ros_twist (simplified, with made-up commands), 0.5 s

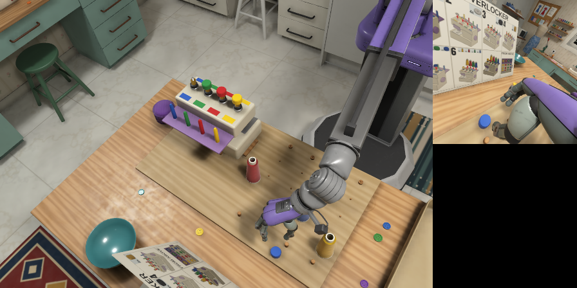R 936 87 109, 17 11 -98, 58 -81 1, 42, tips 15 19 122, 24 76 123, 6 76 123, -9 32 78, -18 32 70. Base. Camera 1230 266 1037, -37 -45 -81, -65 75 -11

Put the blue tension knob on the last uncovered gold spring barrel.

twist: {linear: {x: 0.014, y: 0.013, z: -0.061}, angular: {x: 0.00, y: 0.01, z: 0.02}}
gripper: {position: 0.042}
thumb: {thumb_x: 0.000, thumb_y: 0.000, thumb_z: 0.000}
index: {index_x: 0.000, index_y: 0.000, index_z: 0.000}
middle: {middle_x: 0.000, middle_y: 0.000, middle_z: 0.000}
ring: {ring_x: 0.000, ring_y: 0.000, ring_z: 0.000}
little: {little_x: 0.000, little_y: 0.000, little_z: 0.000}
cmd_vel: {linear: {x: 0.000, y: 0.000}, angular: {z: 0.000}}
